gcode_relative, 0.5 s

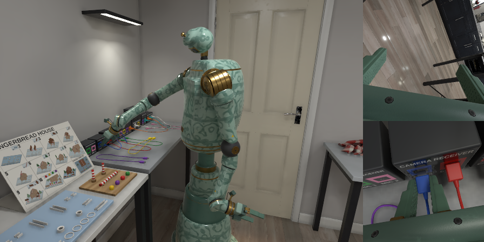R 613 -267 912, 56 -30 -77, -46 -89 0, 20. L -166 320 691, -90 31 -32, -2 69 72, 110. Base. Camera 375 1180 1437, -18 -95 -26, -98 19 1

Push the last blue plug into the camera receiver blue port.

T1 G91 G1 X6.0 Y-3.2 Z0.3 A0.0 B0.0 C0.0 S0.0
